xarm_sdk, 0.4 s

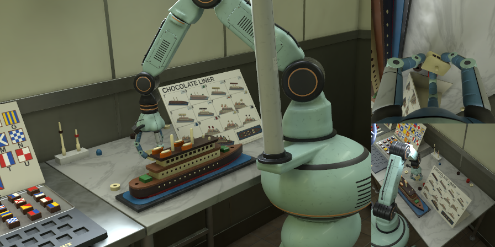R 396 269 890, 0 0 -100, 99 -12 0, 38, tips 0 -26 146, 23 14 148, -24 13 148. Base. Camera -776 1048 1430, 75 -59 -30, -63 -77 -6
arm.set_servo_cartesian([395.6, 269.5, 890.3, 179.8, 0.2, 83.1])
arm.set_gripper_position(226)
arm.move_thumb(0.0, -26.1, 146.0)
arm.move_index(23.5, 13.8, 147.7)
arm.move_middle(-23.7, 13.4, 147.8)
base.move(0.0, 0.0, 0.0)

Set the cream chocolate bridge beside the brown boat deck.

arm.set_servo_cartesian([388.8, 246.9, 933.9, 180.3, 0.2, 119.1])
arm.set_gripper_position(136)
arm.move_thumb(0.0, -23.0, 144.9)
arm.move_index(14.1, 11.2, 144.7)
arm.move_middle(-13.8, 10.7, 144.7)
